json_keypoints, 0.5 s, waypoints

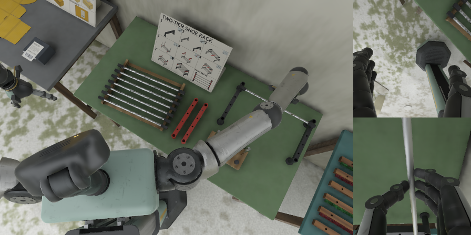R 396 -768 100, -1 1 -100, 81 -58 -1, 7, tips 0 -13 145, 23 11 146, 0 11 146, -23 11 146. L 429 360 351, -1 1 -100, 0 -100 -1, 126, tips 0 76 145, 23 -74 147, 0 -74 147, -23 -74 147. Base. Camera 25 -219 1260, 29 -1 -96, -8 -100 -1
{"right": {"points": [397.1, -769.7, 220.1, 385.6, -760.3, 100.3, 407.2, -775.8, 100.0], "thumb": [0.0, -13.2, 144.5], "index": [23.0, 11.4, 146.0], "middle": [0.0, 11.1, 146.3], "ring": [-23.0, 11.0, 146.2]}, "left": {"points": [429.9, 359.8, 470.9, 429.2, 287.4, 350.6, 429.1, 433.5, 351.3], "thumb": [0.0, 75.7, 144.9], "index": [23.0, -74.1, 146.5], "middle": [0.0, -74.1, 146.5], "ring": [-23.0, -74.1, 146.5]}, "base": [0.0, 0.0, 0.000]}

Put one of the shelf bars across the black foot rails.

{"right": {"points": [397.1, -770.4, 209.1, 388.3, -762.9, 89.2, 404.5, -774.6, 88.9], "thumb": [0.0, 2.7, 137.5], "index": [23.0, 3.4, 143.0], "middle": [0.0, 2.2, 142.4], "ring": [-23.0, 3.0, 143.2]}, "left": {"points": [430.0, 359.8, 471.4, 429.2, 287.2, 351.1, 429.2, 433.3, 351.7]}, "base": [0.0, 0.1, 0.000]}
